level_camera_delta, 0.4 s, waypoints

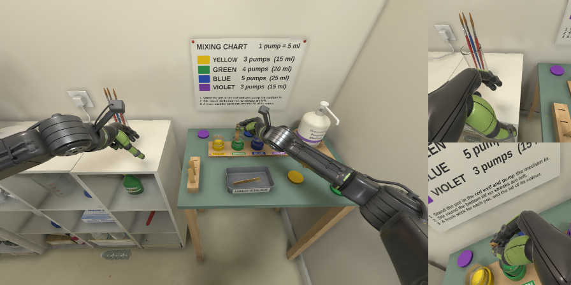R 108 455 578, -74 52 42, 50 3 86, 0, tips 15 41 124, 24 52 126, 6 54 125, -10 43 56, -22 42 51. L -244 383 393, 40 89 23, 51 0 -86, 80, tips 15 1 124, 24 -94 125, 6 -94 125, -10 -40 66, -21 -39 60. Base. Head 0 43. Camera 577, 0 68 73, 100 0 0

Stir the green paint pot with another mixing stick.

R516500496500500500500t502512496i497492497m499493496r500500500l501499501 L500499499500500500501t500500500i500500500m500500500r500500500l500500499 B500500500
